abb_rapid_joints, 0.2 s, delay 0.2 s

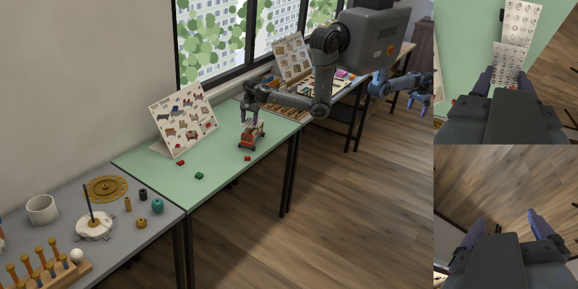R joints -3 -3 96 98 32 -96 -23, -56 -603 77, 0 0 -100, -97 26 0, 94. L joints -3 -13 40 116 -27 -107 -77, 326 398 146, 0 -1 -100, -88 -48 0, 57. Torso joints 563. Base. Camera -943 1493 1080, 69 -48 -54, -57 -82 0
T_ROB_R: MoveAbsJ [-2.5,-3.2,95.9,97.6,32.2,-95.6,-22.9], vmax, fine, tool0;
T_ROB_R: g_MoveTo 94.0;
T_ROB_L: MoveAbsJ [-2.9,-13.1,40.5,115.8,-27.4,-106.8,-76.6], vmax, fine, tool0;
T_ROB_L: g_MoveTo 56.8;
Set_torso [562.8];
Set_base [0.0,0.0,0.0];

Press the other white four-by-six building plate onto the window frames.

T_ROB_R: MoveAbsJ [-2.6,-3.2,95.9,97.7,32.2,-95.7,-22.9], vmax, fine, tool0;
T_ROB_L: MoveAbsJ [-6.6,-12.4,41.8,115.6,-19.4,-103.2,-83.7], vmax, fine, tool0;
T_ROB_L: g_MoveTo 46.8;
Set_base [-0.1,0.0,0.0];
